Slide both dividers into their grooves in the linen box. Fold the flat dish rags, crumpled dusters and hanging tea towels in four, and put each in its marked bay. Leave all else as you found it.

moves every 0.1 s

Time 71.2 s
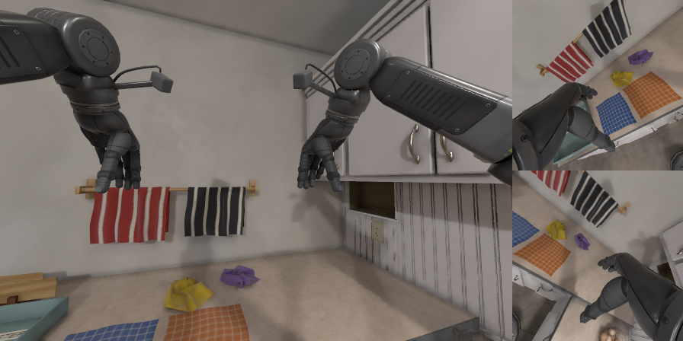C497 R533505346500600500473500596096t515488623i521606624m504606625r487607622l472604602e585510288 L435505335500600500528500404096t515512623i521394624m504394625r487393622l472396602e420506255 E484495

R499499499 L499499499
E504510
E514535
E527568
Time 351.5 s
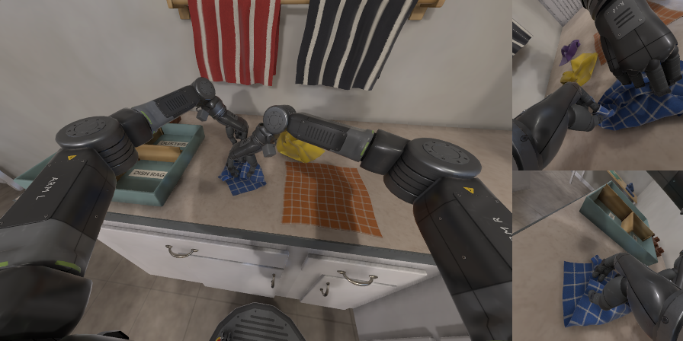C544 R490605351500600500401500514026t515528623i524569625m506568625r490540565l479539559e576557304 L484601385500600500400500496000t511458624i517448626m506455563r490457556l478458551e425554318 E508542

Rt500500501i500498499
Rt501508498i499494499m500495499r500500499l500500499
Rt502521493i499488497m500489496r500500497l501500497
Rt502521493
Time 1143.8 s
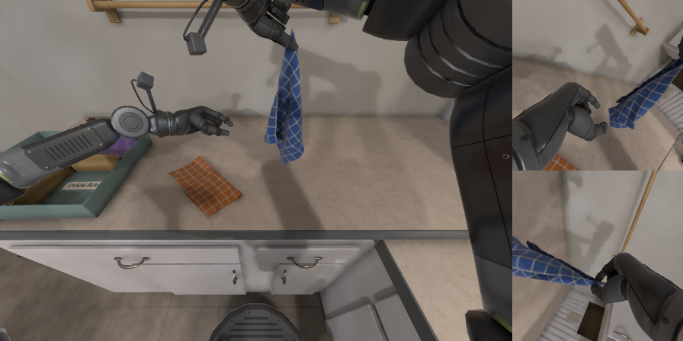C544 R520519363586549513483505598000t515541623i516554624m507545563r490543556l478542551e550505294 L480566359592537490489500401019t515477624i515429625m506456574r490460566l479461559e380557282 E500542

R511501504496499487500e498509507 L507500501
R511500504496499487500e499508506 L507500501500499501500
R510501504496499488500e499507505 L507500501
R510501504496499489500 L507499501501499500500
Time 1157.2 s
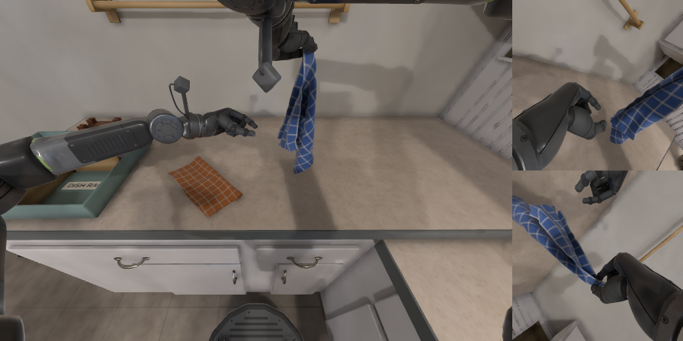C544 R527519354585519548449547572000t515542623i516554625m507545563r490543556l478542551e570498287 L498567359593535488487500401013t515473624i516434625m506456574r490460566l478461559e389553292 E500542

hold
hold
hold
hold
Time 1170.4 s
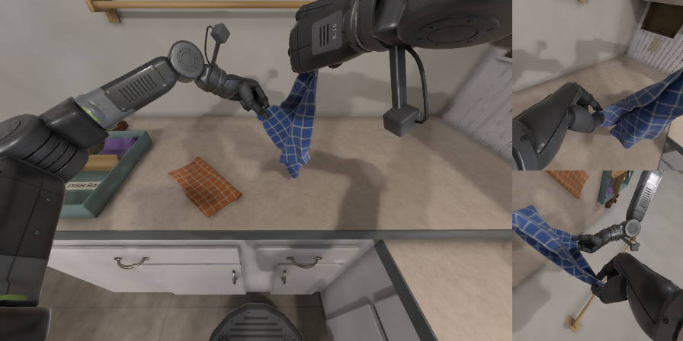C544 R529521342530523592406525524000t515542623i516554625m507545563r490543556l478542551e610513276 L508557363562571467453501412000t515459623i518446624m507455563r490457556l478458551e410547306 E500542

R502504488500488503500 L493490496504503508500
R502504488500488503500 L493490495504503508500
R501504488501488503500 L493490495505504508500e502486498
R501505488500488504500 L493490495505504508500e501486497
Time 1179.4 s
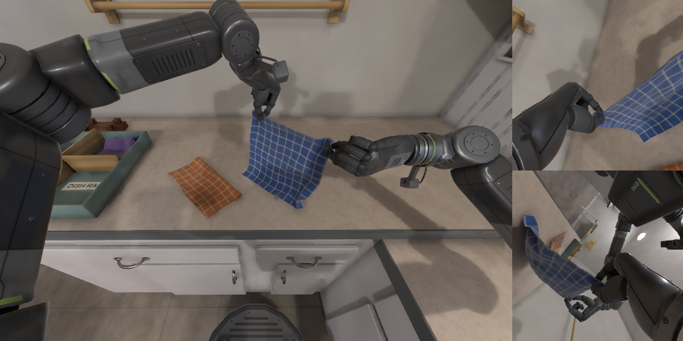C544 R543561329427506568433510426000t515542623i516554624m507545563r490543556l478542551e630586257 L505560366485598515430500429000t515459623i517446624m507455563r490457556l478458551e426525306 E500542

R510506510500499496500e491513510 L510507510
R507504507500499497500e494508507 L506504506500500499500
L502501502
hold
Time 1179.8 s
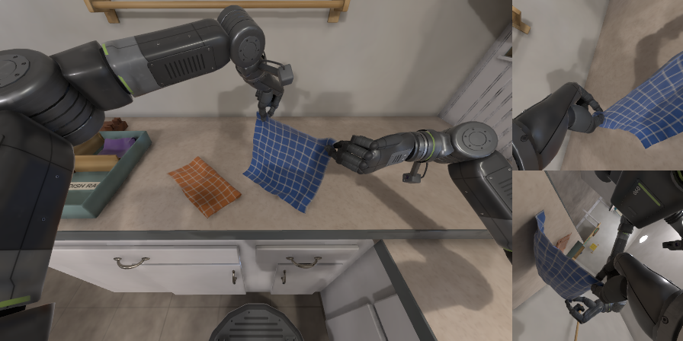C544 R545563332426508567434513426000t515542623i516554624m507545563r490543556l478542551e627589259 L508562369485598515430500429000t515459623i517446624m507455563r490457556l478458551e429527307 E500542

hold
hold
hold
hold
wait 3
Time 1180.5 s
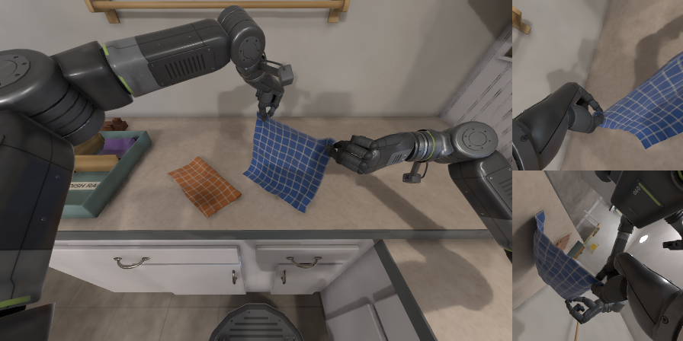C544 R545563332426508567434513426000t515542623i516554624m507545563r490543556l478542551e627589260 L508562369485598515430500429000t515459623i517446624m507455563r490457556l478458551e429527307 E500542

Re504493497
Re510481493
Re514472491
Re513470492
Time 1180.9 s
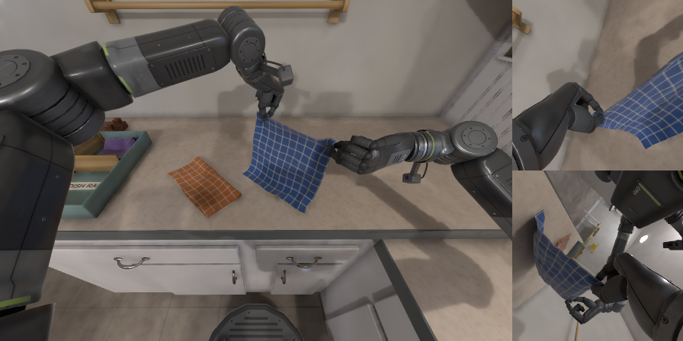C544 R545563332426508567434513426000t515542623i516554624m507545563r490543556l478542551e630583258 L508562369485598515430500429000t515459623i517446624m507455563r490457556l478458551e429527307 E500542

Re511472492
Re509474493
Re507476494
Re505480496 L498499499
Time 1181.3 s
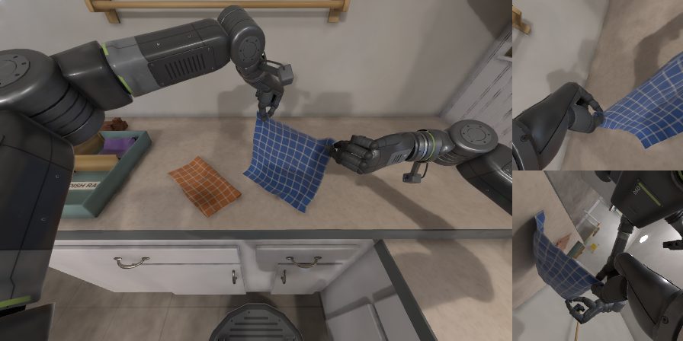C544 R545563332426508567434513426000t515542623i516554624m507545563r490543556l478542551e634573255 L508562369485598515430500429000t515459623i517446624m507455563r490457556l478458551e429527307 E500542

Re504479497
Re504482496
Re503483497
Re502485498
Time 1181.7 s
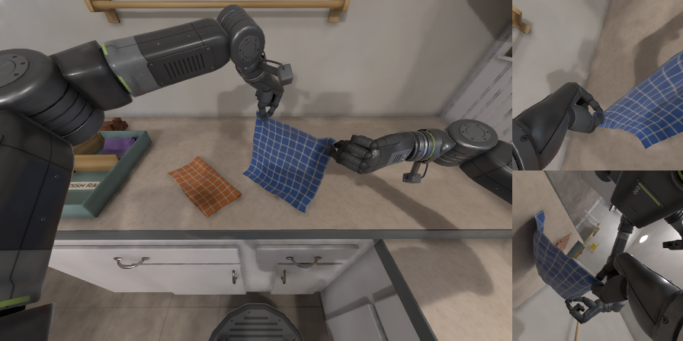C544 R545563332426508567434513426000t515542623i516554624m507545563r490543556l478542551e635565254 L508562369485598515430500429000t515459623i517446624m507455563r490457556l478458551e429527307 E500542

hold
hold
hold
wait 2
R501500500 L501500501
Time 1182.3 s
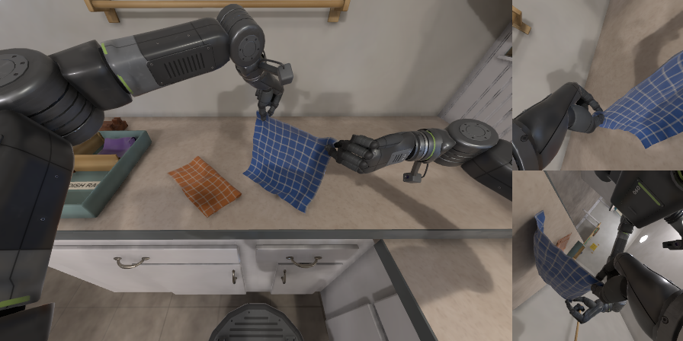C544 R545563332426508567434513426000t515542623i516554624m507545563r490543556l478542551e635563254 L508562369485598515430500429000t515459623i517446624m507455563r490457556l478458551e429527307 E500542

R503502502500500499500 L503502503499500500500
R506504505500500497500 L506504505
R507505507501499496500 L508506507499500499500
R508506509501499496500 L509507509
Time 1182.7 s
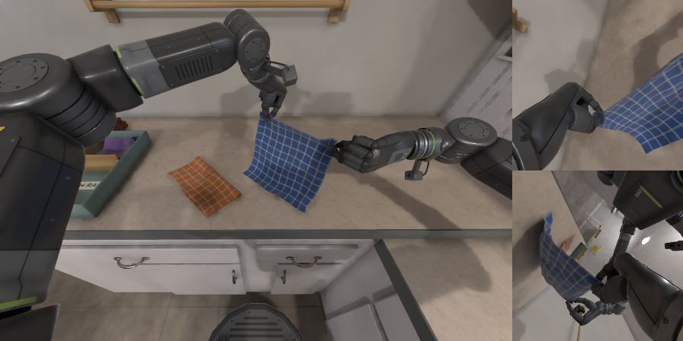C544 R548565334426510566435515425000t515542623i516554624m507545563r490543556l478542551e635563255 L511564371486598513430500429000t515459623i517446624m507455563r490457556l478458551e433528308 E500542

R509507509501498496500e497508507 L509508509
R510508509501498495500e496510509 L509508510500500499500
R510509509501498495500e496513508 L509509509
R510509510501499495500e496512508 L509510509500500498500
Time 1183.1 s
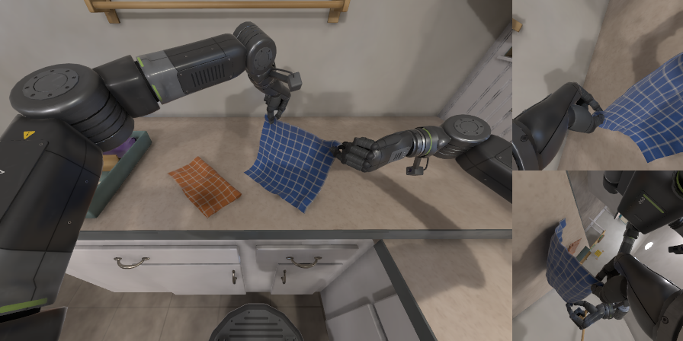C544 R552569338425514565438520424000t515542623i516554624m507545563r490543556l478542551e634567258 L515568375487598513430500429000t515459623i517446624m507455563r490457556l478458551e438531310 E500542

R509509509502498495500e495511510 L509510509
R509509509503498494500e495511509 L508511509
R508510509503497494500e494512510 L508511508501500498500
R508511508503497494500e494512510 L508510508
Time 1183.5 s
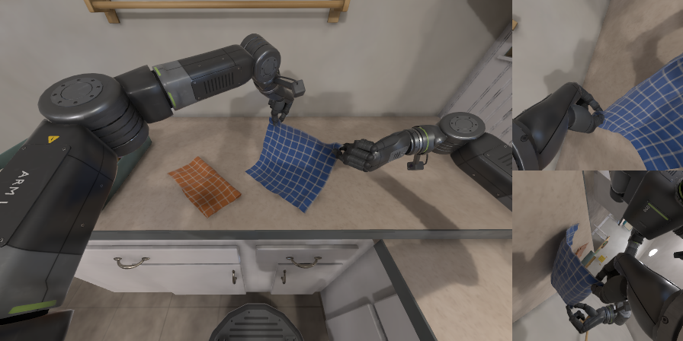C544 R556573342424517563443527423000t515542623i517554624m507545563r490543556l478542551e632572261 L518573379489599513430502429000t515459623i517446624m507455563r490457556l478458551e442534311 E500542

R507511508503497494500e493512511 L507511507501500498500
R507511507503497494500e494510509 L506512507501500498500
R506510506503498494500e494508509 L505511506501500498500
R504509504503498494500e496507505 L504509504501500498500
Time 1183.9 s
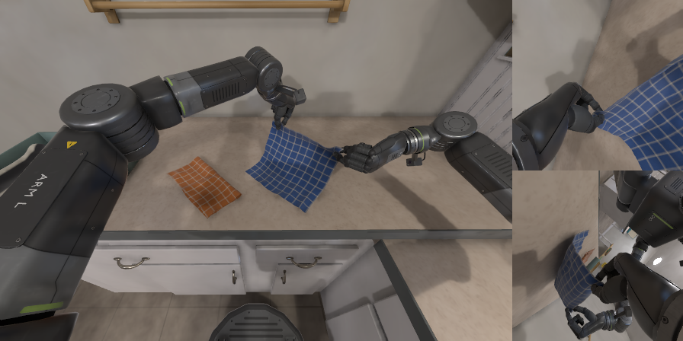C544 R559578345423520561448534422000t515542623i517554624m507545563r490543556l478542551e629576265 L521578382491599514430504429000t515459623i517446624m507455563r490457556l478458551e445538312 E500542

R503506503503498496500e496506505 L503506503
R501503501e497504504
R500500500 L500501500
R499499499500500499500 L499499499500500499500
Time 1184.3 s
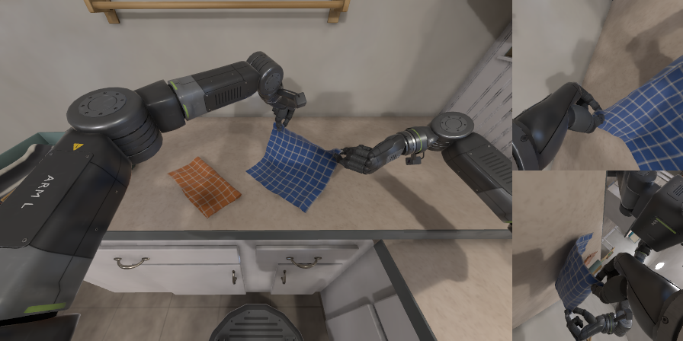C544 R559580346423521560450537422000t515542623i517554624m507545563r490543556l478542551e628577266 L522579383492599514430505429000t515460623i517446624m507455563r490457556l478458551e446539312 E500542

hold
hold
hold
hold
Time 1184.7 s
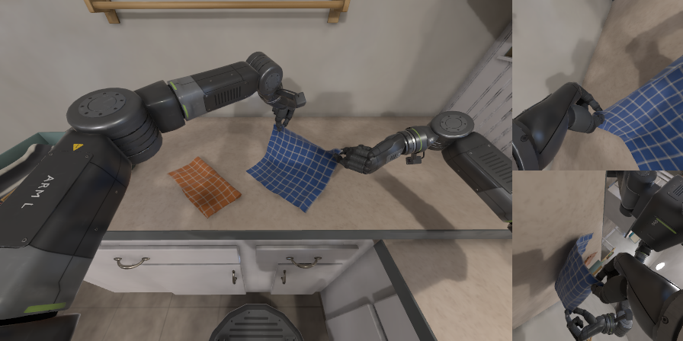C544 R559580346423522560450538422000t515542623i517554624m507545563r490543556l478542551e628577267 L522579383493599514430505429000t515460624i517446624m507455563r490457556l478458551e446539312 E500542

hold
hold
hold
hold
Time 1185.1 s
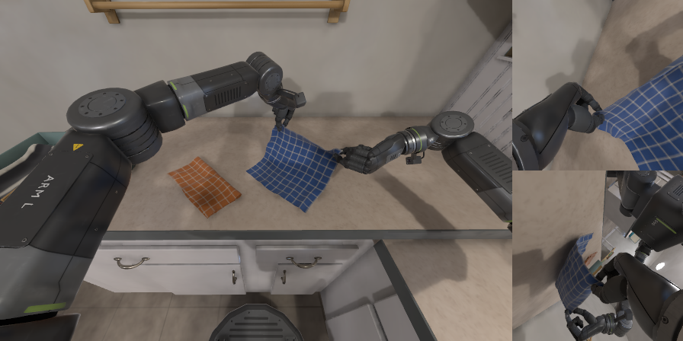C544 R559580346423522560450538422000t515542623i517554624m507545563r490543556l478542551e628577267 L522579383493599514430505429000t515460623i517446624m507455563r490457556l478458551e446539312 E500542

hold
hold
hold
hold
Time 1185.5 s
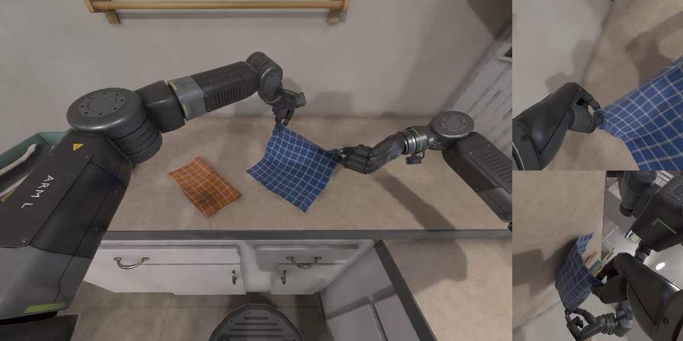C544 R559580346423522560450538422000t515542623i517554624m507545563r490543556l478542551e628577267 L522579383493599514430505429000t515460624i517447624m507455563r490457556l478458551e446539312 E500542

hold
hold
hold
hold
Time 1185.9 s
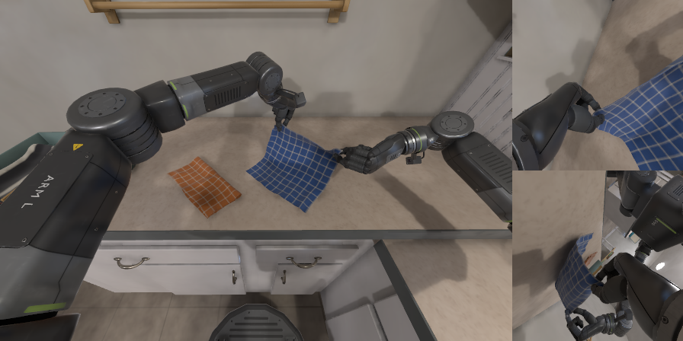C544 R559580346423522560450538422000t515542623i517554624m507545563r490543556l478542551e628577266 L522579383493599514430505429000t515460624i517447624m507455563r490457556l478458551e446539312 E500542

hold
hold
hold
hold
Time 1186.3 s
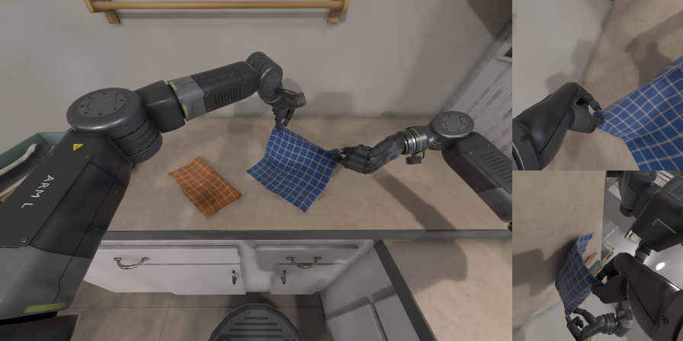C544 R559580346423522560450538422000t515542623i517554624m507545563r490543556l478542551e628577266 L522579383493599514430505429000t515460624i517447624m507455563r490457556l478458551e446539312 E500542

hold
hold
hold
hold
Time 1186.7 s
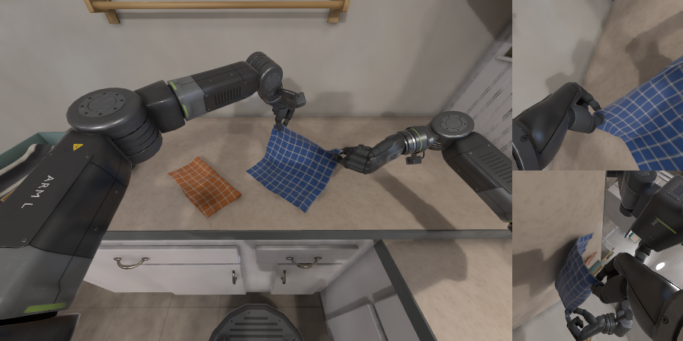C544 R559580346423522560450538422000t515542623i517554624m507545563r490543556l478542551e628577266 L522579383493599514430505429000t515460624i517447624m507455563r490457556l478458551e446539312 E500542

hold
hold
hold
hold
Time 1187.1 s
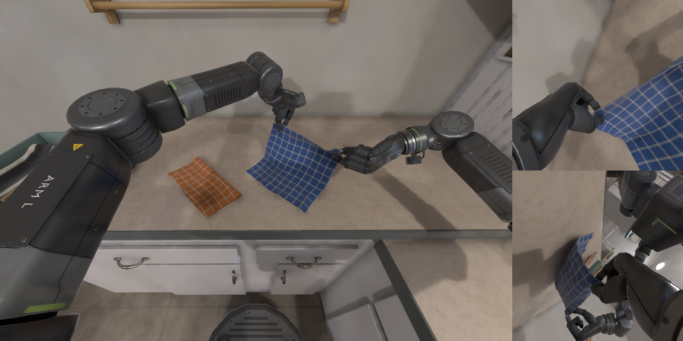C544 R559580346423522560450538422000t515542623i517554624m507545563r490543556l478542551e628577267 L522579383493599514430505429000t515460624i517447624m507455563r490457556l478458551e446539312 E500542

hold
hold
hold
hold
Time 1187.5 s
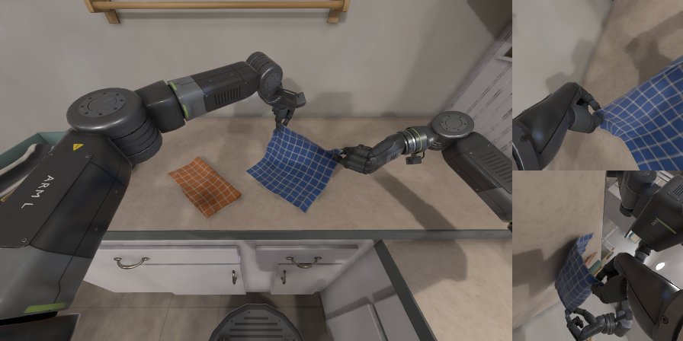C544 R559580346423522560450538422000t515542623i517554624m507545563r490543556l478542551e628577266 L522579383493599514430505429000t515460624i517447624m507455563r490457556l478458551e446539312 E500542

hold
hold
hold
hold
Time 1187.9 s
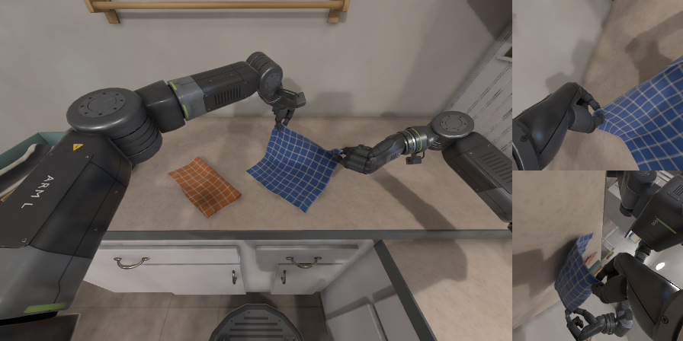C544 R559580346423522560450538422000t515542623i517554624m507545563r490543556l478542551e628577266 L522579383493599514430505429000t515460624i517447624m507455563r490457556l478458551e446539312 E500542

hold
hold
hold
hold
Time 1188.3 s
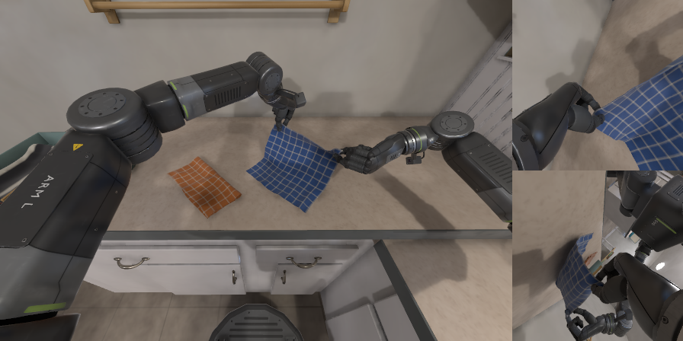C544 R559580346423522560450538422000t515542623i517554624m507545563r490543556l478542551e628577266 L522579383493599514430505429000t515460624i517447624m507455563r490457556l478458551e446539312 E500542

hold
hold
hold
hold
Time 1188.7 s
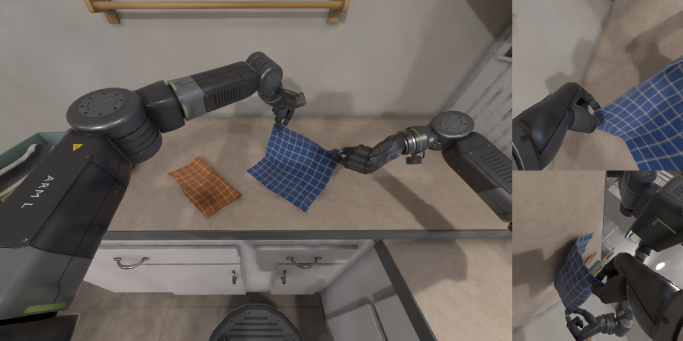C544 R559580346423522560450538422000t515542623i517554624m507545563r490543556l478542551e628577266 L522579383493599514430505429000t515460624i517447624m507455563r490457556l478458551e446539312 E500542

hold
hold
hold
hold
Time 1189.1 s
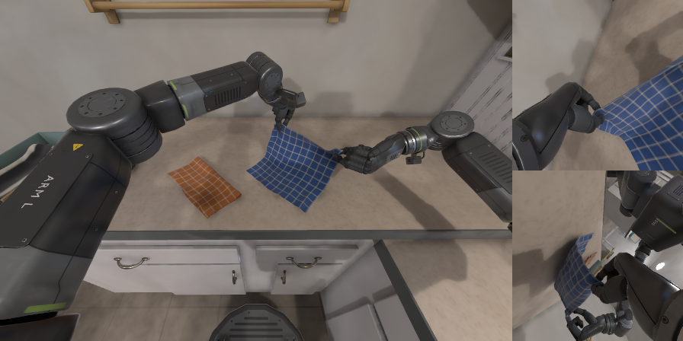C544 R559580346423522560450538422000t515542623i517554624m507545563r490543556l478542551e628577266 L522579383493599514430505429000t515460624i517447624m507455563r490457556l478458551e446539312 E500542

hold
hold
hold
hold
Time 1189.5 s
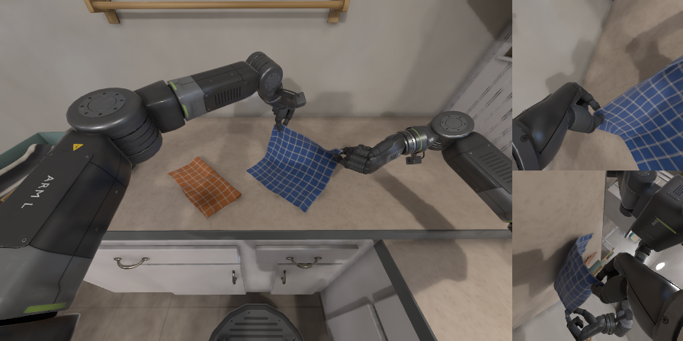C544 R559580346423522560450538422000t515542623i517554624m507545563r490543556l478542551e628577267 L522579383493599514430505429000t515460624i517447624m507455563r490457556l478458551e446539312 E500542

hold
hold
R499499498500499498500 L498500498
R498500498501498496500 L497500497501500499500
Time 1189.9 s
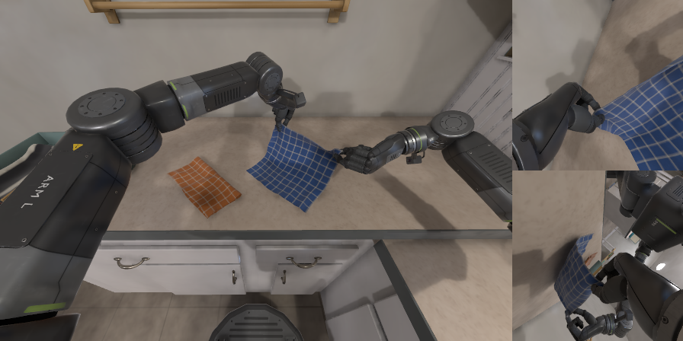C544 R559580346423523559451538422000t515542623i517554624m507545563r490543556l478542551e628577267 L522579383493599514430505429000t515460624i517447624m507455563r490457556l478458551e445539312 E500542

R497501497501496494500 L495501497503500498500
R495501496501495493500 L494502496503500497500
R494502495502494491500 L493503494503500497500
R494502494503493490500 L492504493503500496500
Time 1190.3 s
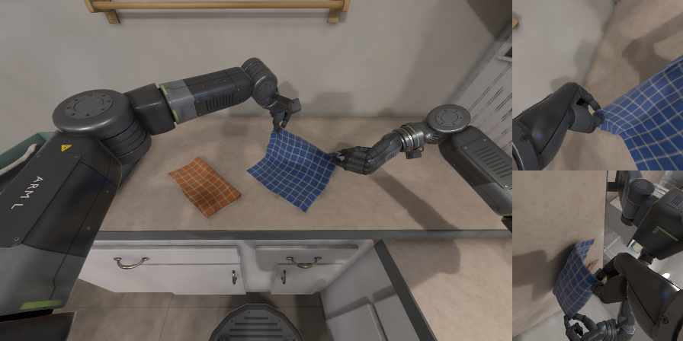C544 R558581345421529554461545419000t515542623i517554624m507545563r490543556l478542551e627576269 L521581382496598518430511429000t515460624i517447624m507455563r490457556l478458551e440540312 E500542

R493504494503493489500 L492504492504500496500
R492504493503494490500 L491505492504500496500
R491504492504494490500 L490505491504500496500
R491504491504494490500 L489506490503500496500
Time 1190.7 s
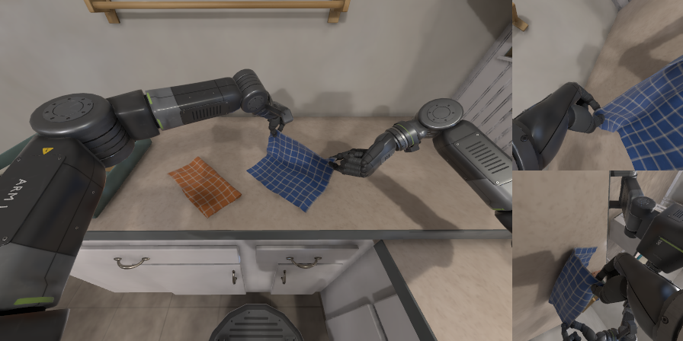C544 R555583342421537549474553419000t515542623i517554624m507545563r490543556l478542551e626575272 L518583379502597523431518430000t515460624i517447624m507455563r490457556l478458551e432541312 E500542

R490505490505494490500 L488506489503500497500
R489506490505494490500 L488507488504500497500e479503496
R490506490505494490500 L488507488504500496500e480503496
R491505491505495491500 L489507489503500496500e483502496
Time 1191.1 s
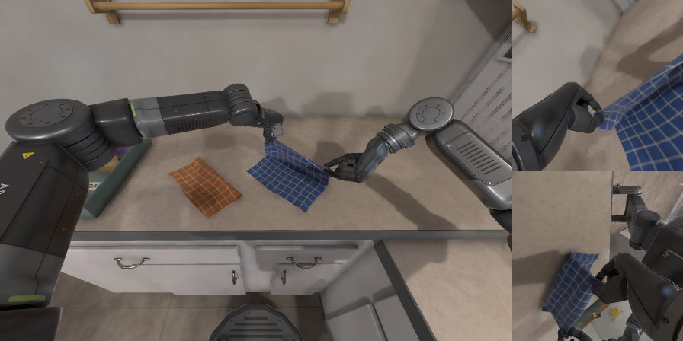C544 R552586339423543546486560421000t515542623i517554624m507545563r490543556l478542551e625575274 L514586376506596528432524431000t515460624i517447624m507455563r490457556l478458551e424543310 E500542

R493504493503497494500 L492505493e488503497
L496502497501500499500
hold
L500499499
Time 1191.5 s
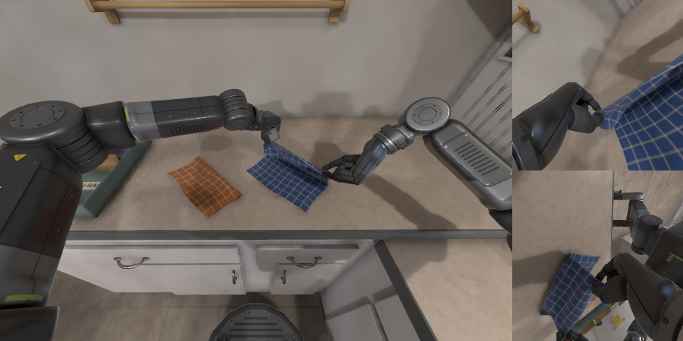C544 R551587338424546545492562422000t515541623i517554624m507545563r490543556l478542551e625574274 L513587374508595529432527432000t515460624i517447624m507455563r490457556l478458551e421543309 E500542

hold
hold
L498498499
R499497498 L498498499
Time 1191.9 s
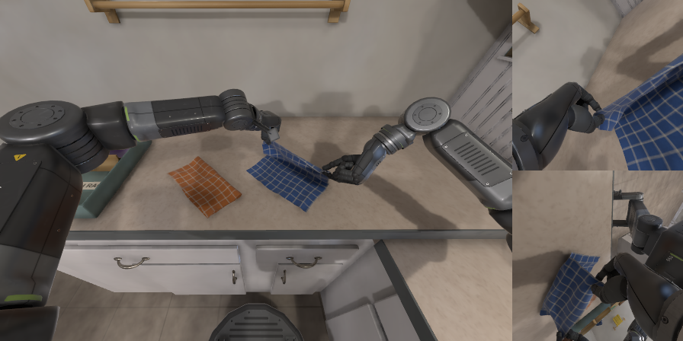C544 R551587338424546545492562422000t515541623i517554624m507545563r490543556l478542551e625574274 L513587374508595529432527432000t515460624i517447624m507455563r490457556l478458551e421543309 E500542

hold
R499498498
hold
hold
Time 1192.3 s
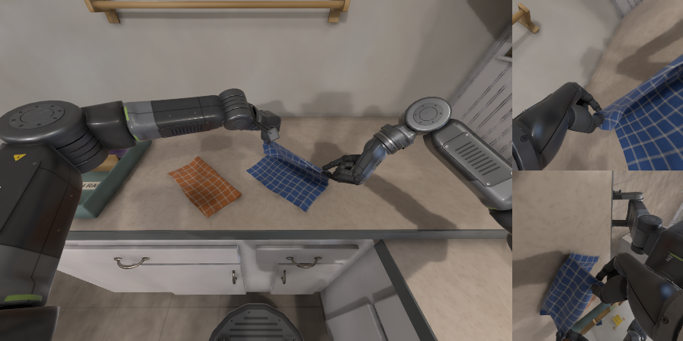C544 R551587337424546545491562422000t515541623i517554624m507545563r490543556l478542551e625574274 L513587374508595529432527432000t515460624i517447624m507455563r490457556l478458551e421543309 E500542

hold
hold
R496502496502497496500 L495503496502500499500
R493506494504495492500 L491507492503500498500
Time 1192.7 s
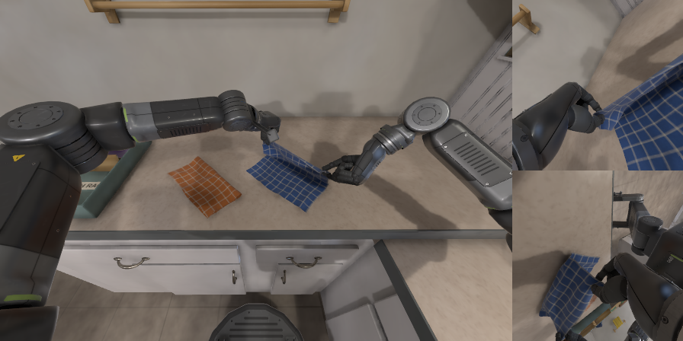C544 R550588337424548544495564423000t515541623i517554624m507545563r490543556l478542551e624574275 L512587373508595531432528432000t515460624i517447624m507455563r490457556l478458551e420543309 E500542

R490508491505493490500 L488510489504500497500
R490508491505494490500 L489509489504500496500
R490509491505494490500 L490509490504500496500
R491509492505494490500 L490510491503500496500
